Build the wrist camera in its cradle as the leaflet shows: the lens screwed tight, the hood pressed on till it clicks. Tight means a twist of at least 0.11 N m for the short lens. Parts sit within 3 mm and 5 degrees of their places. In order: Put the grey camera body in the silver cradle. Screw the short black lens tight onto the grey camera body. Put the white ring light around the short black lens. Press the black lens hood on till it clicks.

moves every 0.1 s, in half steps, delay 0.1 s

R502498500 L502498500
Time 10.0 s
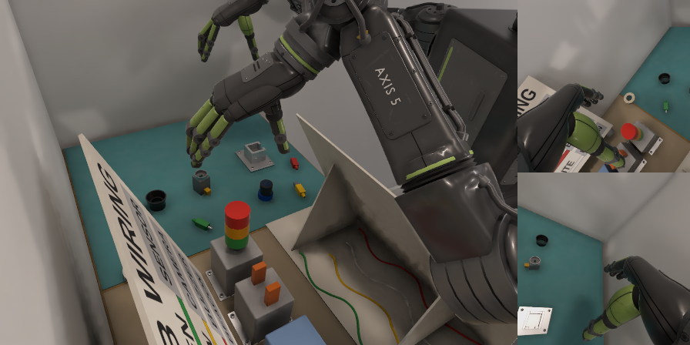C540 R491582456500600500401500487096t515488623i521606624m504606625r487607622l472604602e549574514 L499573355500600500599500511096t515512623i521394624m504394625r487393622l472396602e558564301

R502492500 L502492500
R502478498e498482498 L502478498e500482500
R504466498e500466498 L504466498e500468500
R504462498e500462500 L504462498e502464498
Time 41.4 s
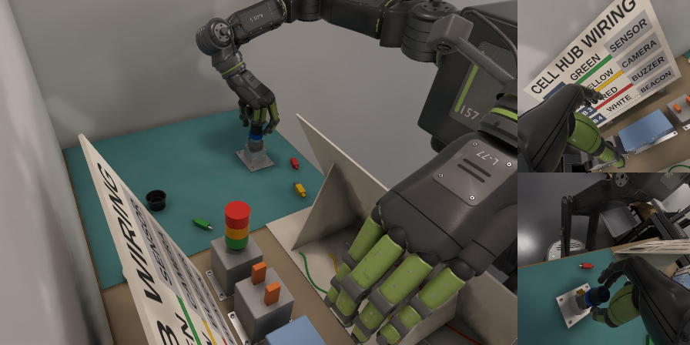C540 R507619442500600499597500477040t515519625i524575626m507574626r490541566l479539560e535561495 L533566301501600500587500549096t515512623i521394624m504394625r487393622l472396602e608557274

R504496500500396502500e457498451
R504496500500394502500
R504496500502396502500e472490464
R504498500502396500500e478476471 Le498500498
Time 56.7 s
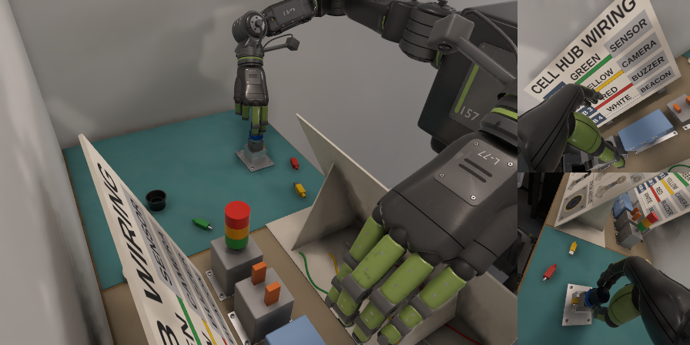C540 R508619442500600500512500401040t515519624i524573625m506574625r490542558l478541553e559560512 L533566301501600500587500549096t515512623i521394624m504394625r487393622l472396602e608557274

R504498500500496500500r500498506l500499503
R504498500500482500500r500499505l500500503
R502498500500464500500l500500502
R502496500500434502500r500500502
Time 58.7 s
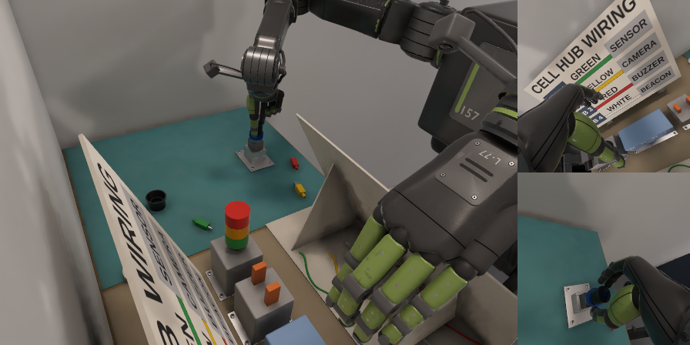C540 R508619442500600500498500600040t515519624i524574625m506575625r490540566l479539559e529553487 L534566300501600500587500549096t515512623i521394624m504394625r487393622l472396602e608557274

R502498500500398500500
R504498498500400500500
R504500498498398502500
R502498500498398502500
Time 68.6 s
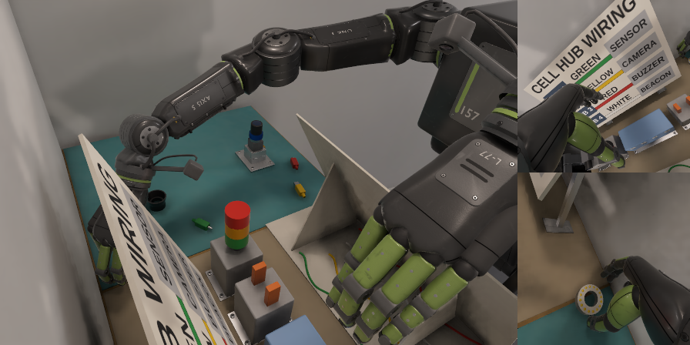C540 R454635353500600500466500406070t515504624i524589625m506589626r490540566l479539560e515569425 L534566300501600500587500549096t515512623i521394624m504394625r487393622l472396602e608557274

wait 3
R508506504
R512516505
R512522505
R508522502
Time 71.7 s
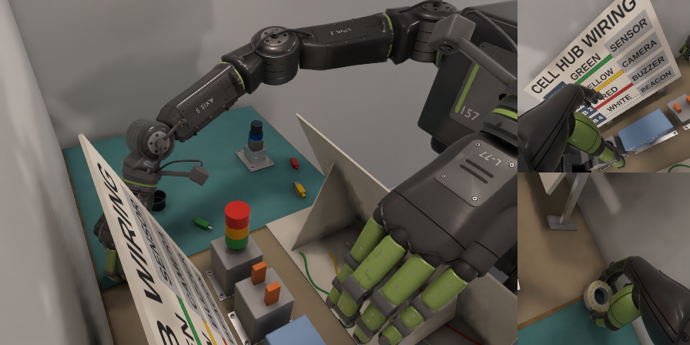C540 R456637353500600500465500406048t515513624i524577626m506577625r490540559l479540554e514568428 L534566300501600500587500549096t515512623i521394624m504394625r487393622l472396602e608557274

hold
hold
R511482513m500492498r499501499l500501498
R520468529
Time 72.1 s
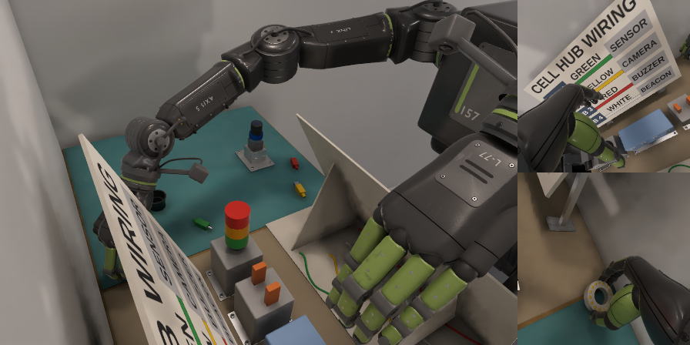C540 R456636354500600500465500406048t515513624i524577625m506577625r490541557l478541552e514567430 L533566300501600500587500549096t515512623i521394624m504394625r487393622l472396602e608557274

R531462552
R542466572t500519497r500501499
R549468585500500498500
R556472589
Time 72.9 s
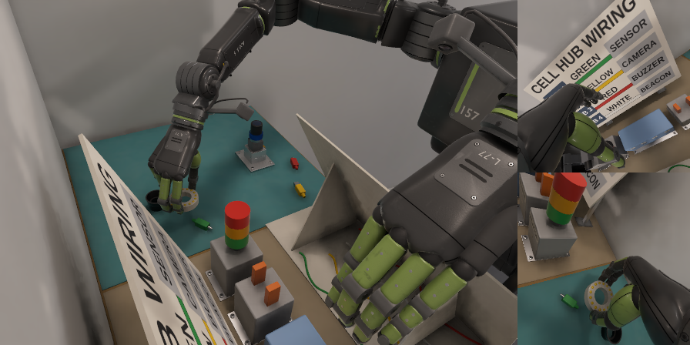C540 R475623387499600500466499406048t514514624i524577625m506577625r490542556l478542551e520553473 L533566301501600500587500549096t515512623i521394624m504394625r487393622l472396602e608557274

R556472589
R554470589
R554470589
R554470589
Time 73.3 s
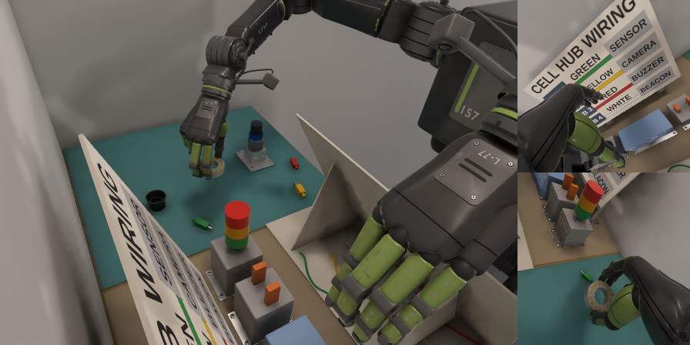C540 R487617406499600499465499406048t514514624i524577625m506577625r490542556l478542551e533553493 L533566301501600500587500549096t515512623i521394624m504394625r487393622l472396602e608557274

R554470589
R554470589
R554470589
R554474589e591538550
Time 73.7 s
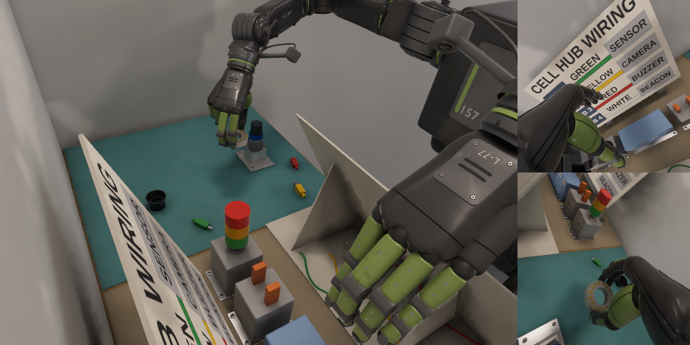C540 R498611425499600500465499406048t514514624i524577625m506577625r490542556l478542551e552559508 L533566301501600500587500549096t515512623i521394624m504394625r487393622l472396602e608557274

R549480583500498498500
R545488573
R531506554
R518518531
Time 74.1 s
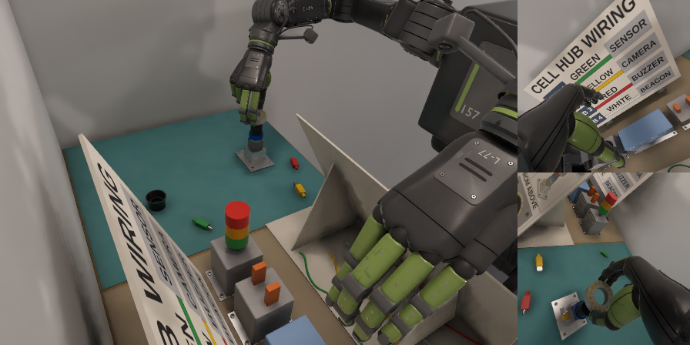C540 R508610441500600499466499406048t514514624i524577625m506577625r490542556l478542551e569566515 L534566301501600500587500549096t515512623i521394624m504394625r487393622l472396602e608557274

R507514514
hold
R502498500t502519497i499491499r500501500
hold
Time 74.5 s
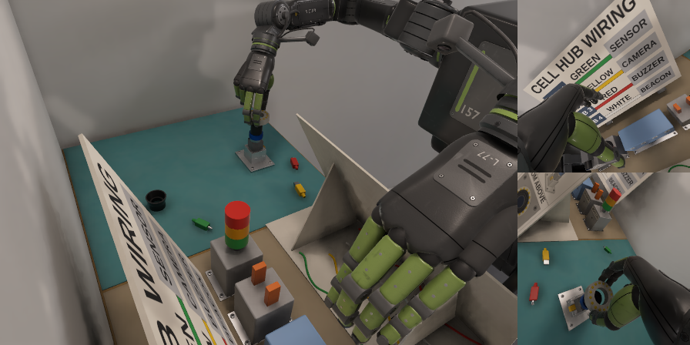C540 R508611442500600499466500406048t514514624i524577625m506577625r490542556l478542551e571567515 L533566301501600500587499549096t515512623i521394624m504394625r487393622l472396602e608557274

hold
hold
hold
R504498498
hold
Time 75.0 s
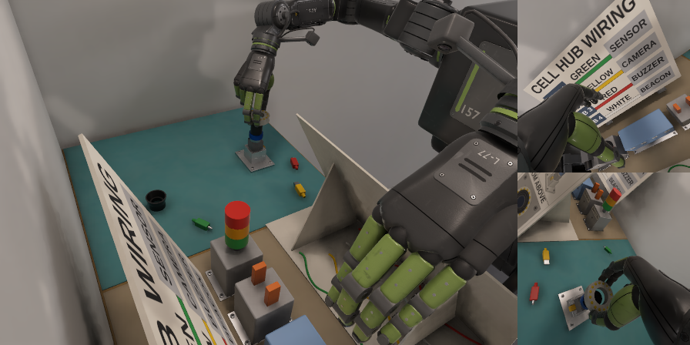C540 R508612442500600500466500406048t515514624i524577625m506577625r490543556l478542551e571567515 L533566301501600500587500549096t515512623i521394624m504394625r487393622l472396602e608557274

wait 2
R500500500
R498504500
R500504500
R502502500
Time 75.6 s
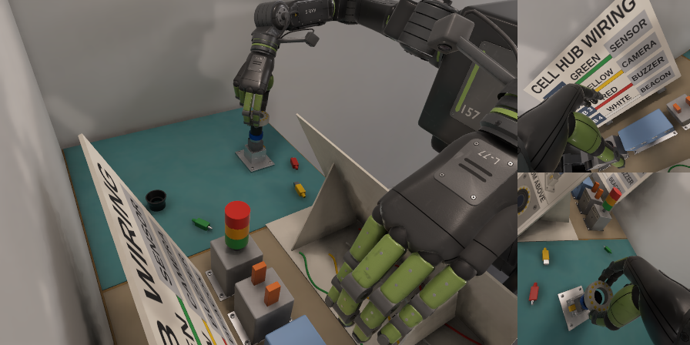C540 R508612442500600500466500406048t515514624i524577625m506577625r490543556l478542551e570566515 L533566301501600500587500549096t515512623i521394624m504394625r487393622l472396602e608557274

R502502500
R502504498
R502504498
R502502500
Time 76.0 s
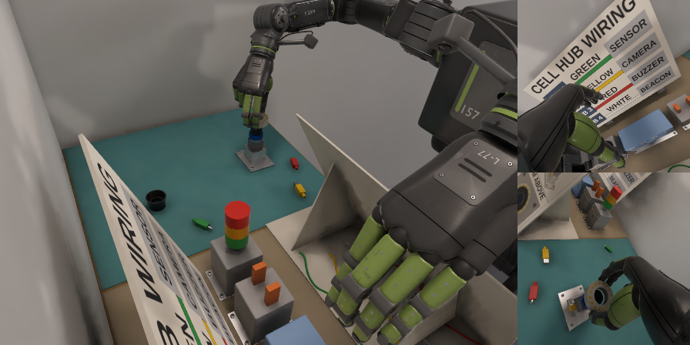C540 R508614442500600500466500406048t515514624i524577625m506577625r490543556l478542551e570566515 L533566301501600500587500549096t515512623i521394624m504394625r487393622l472396602e608557274

R502502500
R504504500
R504508500
R504510500
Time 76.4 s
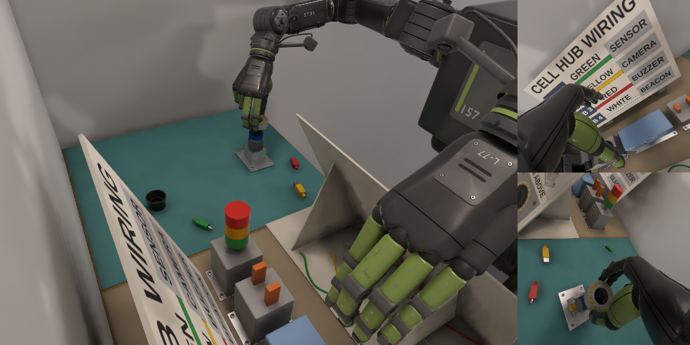C540 R508615442500600500466500406048t515514624i524577625m506577625r490543556l478542551e570566515 L533566301501600500587500549096t515512623i521394624m504394625r487393622l472396602e608557274

R502512498
R502512498
R502512500
R502510500
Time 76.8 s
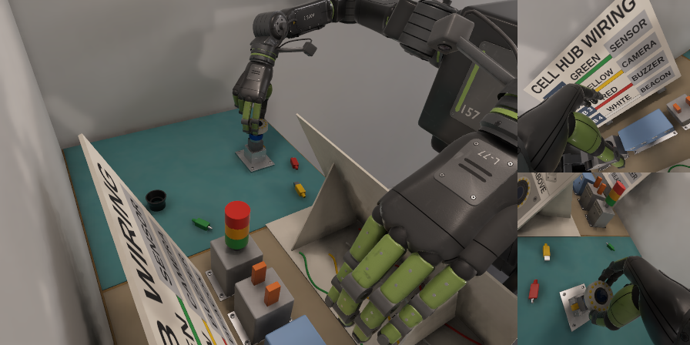C540 R507618442500600500466500406048t515514624i524577625m506577625r490543556l478542551e570566515 L533566301501600500587500549096t515512623i521394624m504394625r487393622l472396602e608557274

R504506500
R504504500e502508500
R502502500
R502500500
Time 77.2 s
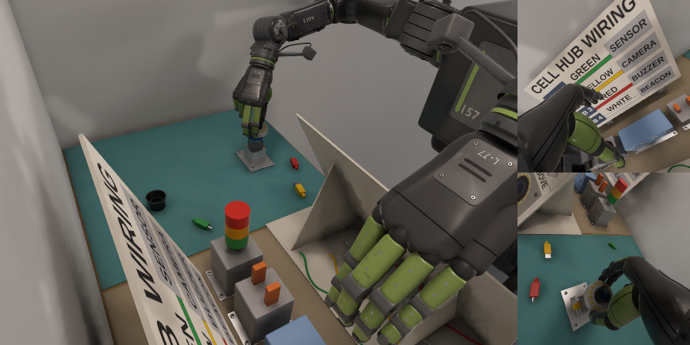C540 R507620442500600499466500406048t515514624i524577625m506577625r490543556l478542551e570567515 L533566301501600500587500549096t515512623i521394624m504394625r487393622l472396602e608557274

hold
hold
R502500500t500509499i500496500m500495499
Rt501500500i500499500m500499500
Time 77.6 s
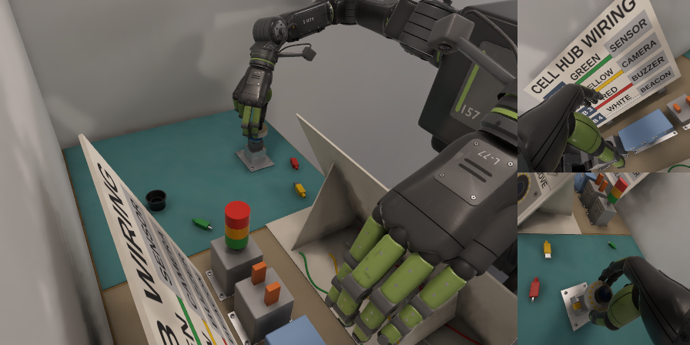C540 R507620442500600500466500406049t515514624i524577625m506578625r490543556l478542551e570567515 L533566301501600500587500549096t515512623i521394624m504394625r487393622l472396602e608557274

Rt500498500i500502500m500502500
Rt500496500i500504500m500504500
Rt500492500i500510500m500509500r500499502l500499501
Rt500494500m500508500r500500504l501497503
Rt500497500i500505500m500505500r500499504l501498505
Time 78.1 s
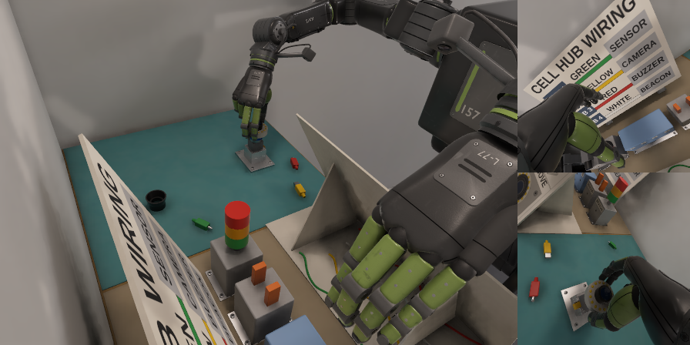C540 R507621442500600500466500406063t515507624i524585626m506585625r490542557l478541552e570567515 L533566301501600500587500549096t515512623i521394624m504394625r487393622l472396602e608557274

R504496498r500497504l500499503
Rt500501500r500498504l500500502
Rr500499505l500500502
hold
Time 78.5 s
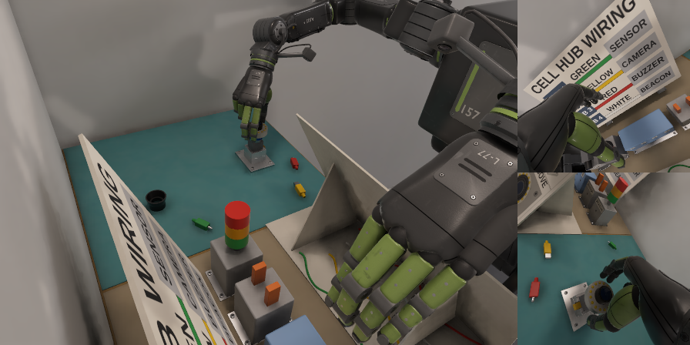C540 R508620442500600500466500406066t515506624i524588626m506587625r490540563l478539556e570567515 L533566301501600500587500549096t515512623i521394624m504394625r487393622l472396602e608557274

R502496500l501500502
R502484500
R502464498l500500502
R491450489
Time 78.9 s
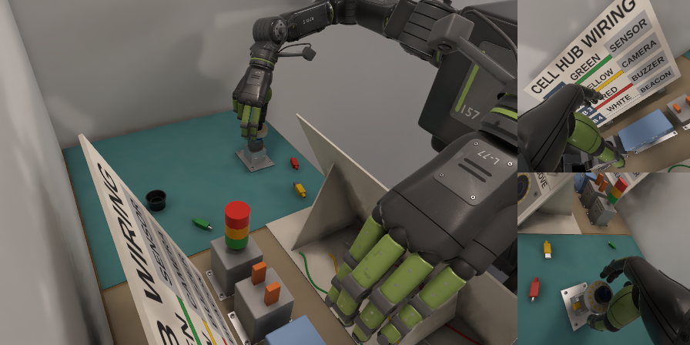C540 R507617442500600500466500406066t515506624i524588626m506587625r490540566l479539558e570567515 L533566301501600500587500549096t515512623i521394624m504394625r487393622l472396602e608557274

R472444472l500500501
R451458455
R434486440
R426508434
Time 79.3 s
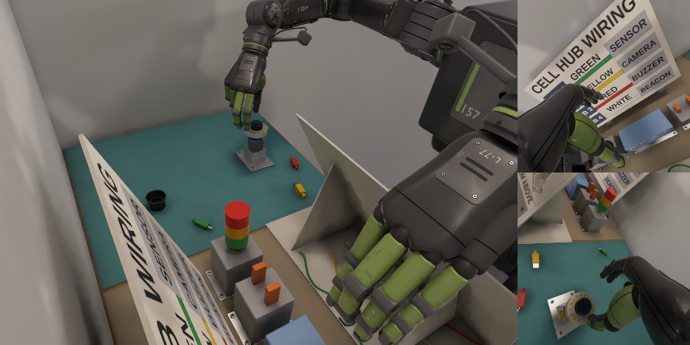C540 R499609435500600499466499406066t515506624i524588626m506587625r490540566l479539559e556561510 L534566301501600500587500549096t515512623i521394624m504394625r487393622l472396602e608557274

R426520434
R428522434500502502500
R428524434
R426524434e423476421
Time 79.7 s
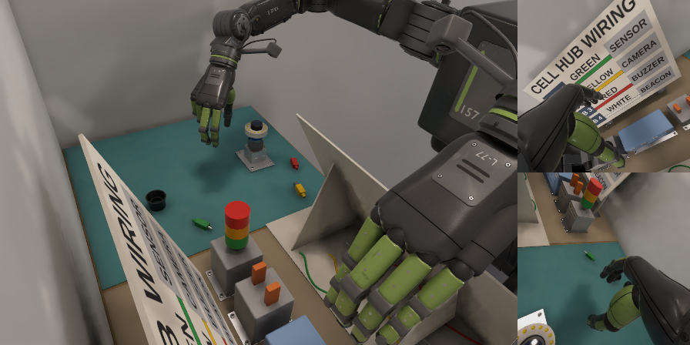C540 R483614421501600500466500406066t515506624i524588626m506587625r490540566l479539559e538554497 L533566301501600500587500549096t515512623i521394624m504394625r487393622l472396602e608557274

R426524434500500502500
R424522437
R426526436
R432530442
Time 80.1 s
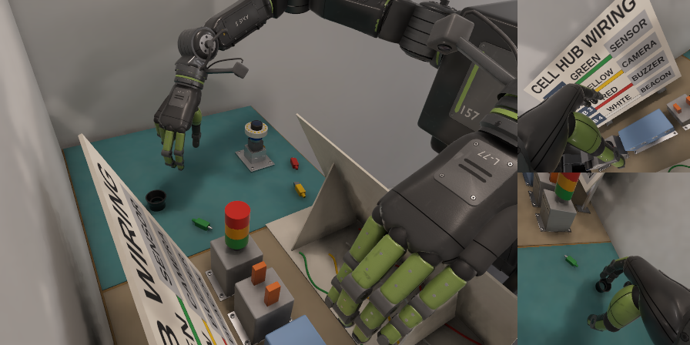C540 R466620407501600500466500406066t515506624i524588626m506587625r490540566l479539559e523553478 L533566300501600500587500549096t515512623i521394624m504394625r487393622l472396602e608557274

R441538450500500504500
R458540463
R479540481
R494530494
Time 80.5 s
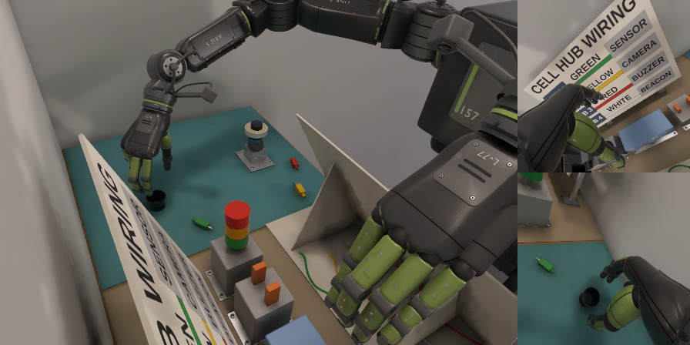C540 R455628397501600500466500406066t515506624i524588626m506587625r490540566l479539559e517558465 L533566300501600500587500549096t515512623i521394624m504394625r487393622l472396602e608557274

R500512500
hold
hold
hold
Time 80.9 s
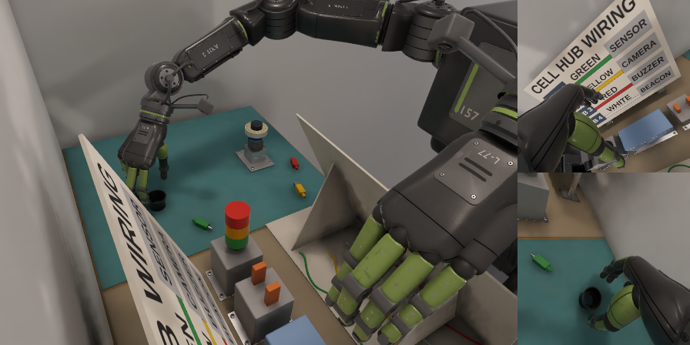C540 R454631396500600499466499406066t515506624i524588626m506587625r490540566l479539559e517559464 L534566301501600500587500549096t515512623i521394624m504394625r487393622l472396602e608557274

R506510498
R508526498
R506534498
R504536500
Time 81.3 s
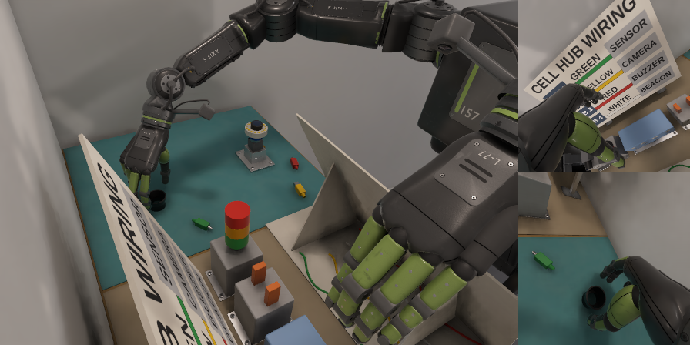C540 R455636396500600499466500406066t515506624i524588626m506587625r490540566l479539559e517562463 L533566301501600500587500549096t515512623i521394624m504394625r487393622l472396602e608557274

R504530500
R504522500
R502510500
hold
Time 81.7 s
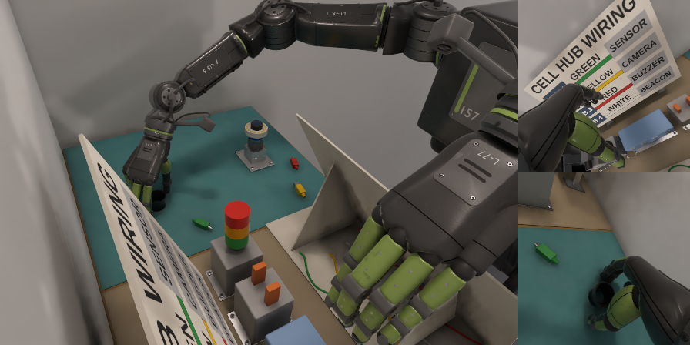C540 R455642396500600499466499406066t515506624i524588626m506587625r490540566l479539559e516565462 L533566301501600500587500549096t515512623i521394624m504394625r487393622l472396602e608557274

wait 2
Rt500505500i500496500m500495500
hold
Rt500505500i500496500m500495500
Rt500504500i500495500m500495500
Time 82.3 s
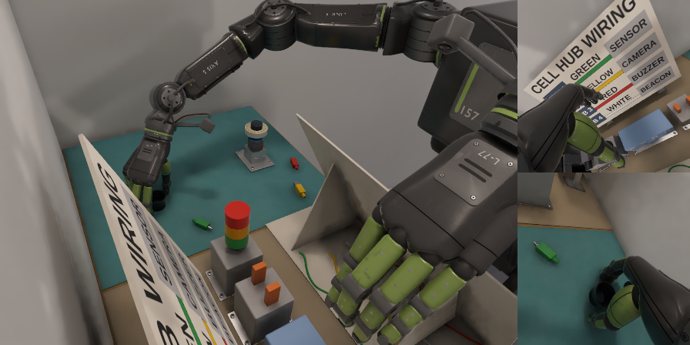C540 R455642396500600499466499406057t515511624i524584626m506583625r490540566l479539559e516565462 L533566301501600500587500549096t515512623i521394624m504394625r487393622l472396602e608557274

Rt500504500i500495500m500495500
Rt500504500i500495500m500495500
Rt500504500i500495500m500495500
Rt500504500i500495500m500495500
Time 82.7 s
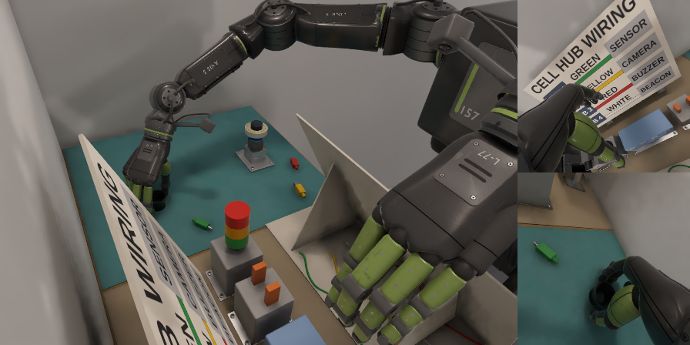C540 R455642396500600499466499406046t515516624i524578626m506576625r490540566l479539559e516565462 L533566301501600500587500549096t515512623i521394624m504394625r487393622l472396602e608557274

Rt500504500i500494500m500495500
Rt500504500i500494500m500495500
Rt500504500i500494500m500495500
Rt500504500i500494500m500495500
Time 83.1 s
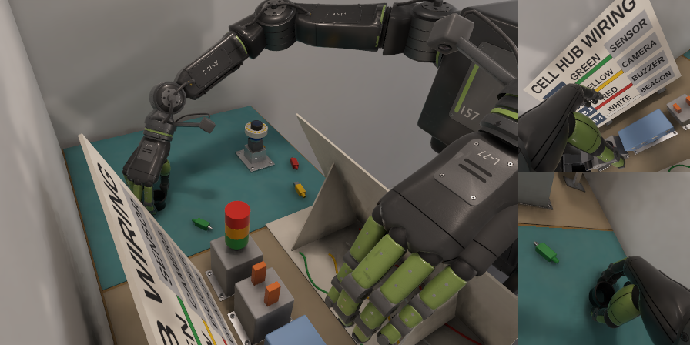C540 R455642396500600499466499406034t515520624i524570626m506570625r490540566l479539559e516565462 L533566301501600500587500549096t515512623i521394624m504394625r487393622l472396602e608557274

Rt500504500i500494500m500495500
Rt499500500i500494500m501500500
R504494500t500505499i499498499m500498499
R504488500t501513497i499496498m500496498r500500498l500500498
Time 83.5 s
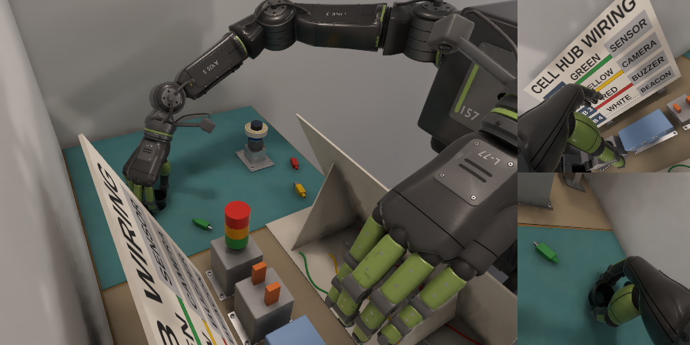C540 R455642396500600499466499406031t515520625i524566626m507567625r490540566l479539559e516565462 L533566301501600500587500549096t515512623i521394624m504394625r487393622l472396602e608557274

R502480500t502519495i499493497m499493497r500500497l501500497
R502476500t502518496i499492498m500492497r500500497
R504476498i499491498m500491497r500500497l501501497
R504480498r500500497
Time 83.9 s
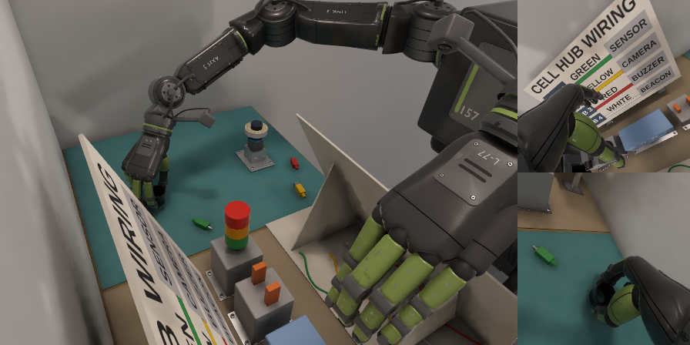C540 R455637396500600499466499406028t515523624i524566625m506567625r490540562l479540555e517563463 L533566301501600500587500549096t515512623i521394624m504394625r487393622l472396602e608557274

R504486500r500500497l500500498
Rr500500497l500500498
R502496500
Rr500501497l500501498
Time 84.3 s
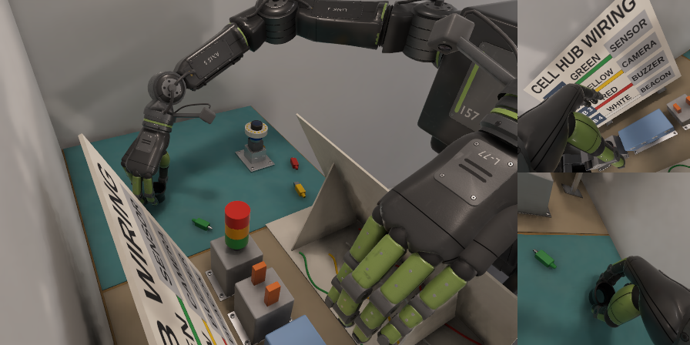C540 R455636396500600499466499406028t515523624i524566625m506567625r490540559l479540553e517562464 L533566301501600500587500549096t515512623i521394624m504394625r487393622l472396602e608557274

hold
R510490503
R521474513r499501499l500501499
R536460530
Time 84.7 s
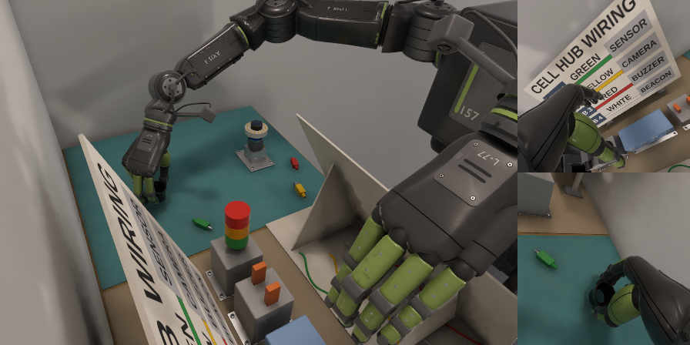C540 R457633398500600500466499406028t515523624i524566625m506567625r490541557l478541551e517560466 L533566300501600500587499549096t515512623i521394624m504394625r487393622l472396602e608557274

R555454547
R570456560r500502499
R578458563500500498500
R580458565
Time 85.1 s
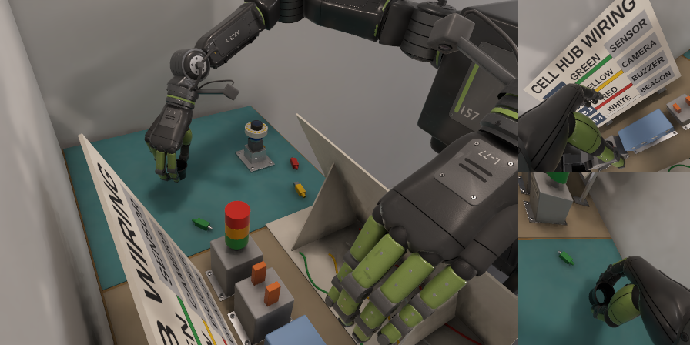C540 R470625409499600500465499406028t515523624i524566625m506567625r490543556l478542551e527554484 L534566301501600500587500549096t515512623i521394624m504394625r487393622l472396602e608557274

R580458565
R580460567
R580460567
R580458567
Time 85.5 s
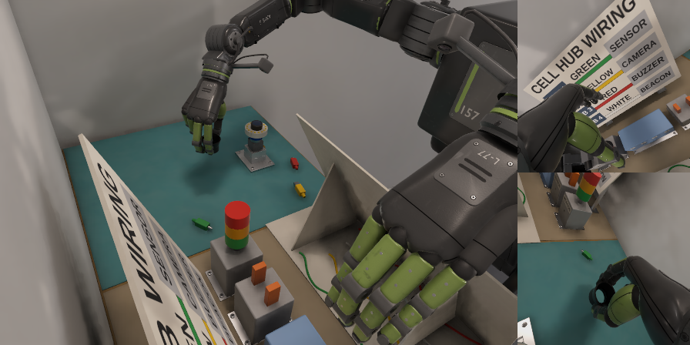C540 R486617423499600500465499406028t515523624i524566625m506567625r490543556l478542551e543556502 L533566301501600500587500549096t515512623i521394624m504394625r487393622l472396602e608557274

R582458567
R578464565e589538549
R574470562e584544537
R559486550
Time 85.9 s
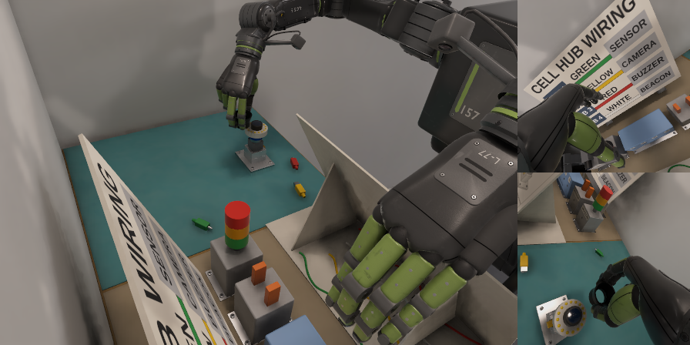C540 R503609437499600500465499406028t515523624i524566625m506567625r490543556l478542551e563565513 L534566301501600500587500549096t515512623i521394624m504394625r487393622l472396602e608557274

R538506534
R521514517
R510508505
R504502502500500498500
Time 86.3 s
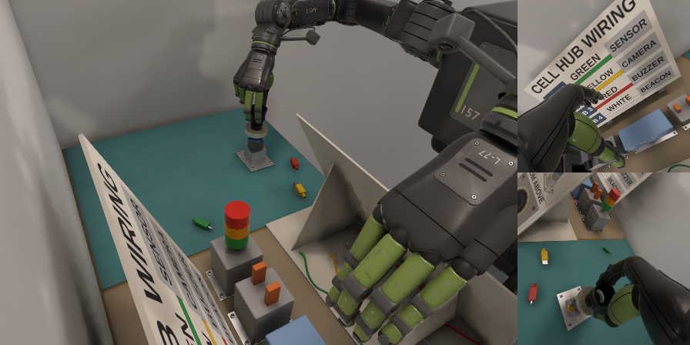C540 R508611442499600500465500406028t515523624i524566625m506567625r490543556l478542551e570567515 L533566301501600500587500549096t515512623i521394624m504394625r487393622l472396602e608557274

R502498500
hold
R502498500
R500502500
R500506498
